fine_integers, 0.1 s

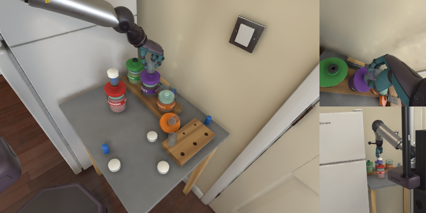R 691 -103 184, 0 0 -100, 87 -49 1, 22, tips 15 24 124, 29 57 123, 7 65 124, -10 43 56, -22 42 51. Camera 171 -469 630, 58 34 -74, 57 -82 7
69111,-10294,18358,27026,15907,28,2229,1463,2369,12392,2872,5695,12331,740,6500,12363,-1009,4278,5595,-2205,4203,5099

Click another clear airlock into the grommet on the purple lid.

68817,-10407,17247,27108,15924,-153,729,2126,7278,9882,2055,3967,11568,522,4217,11357,-1020,4304,5585,-2159,4197,5123
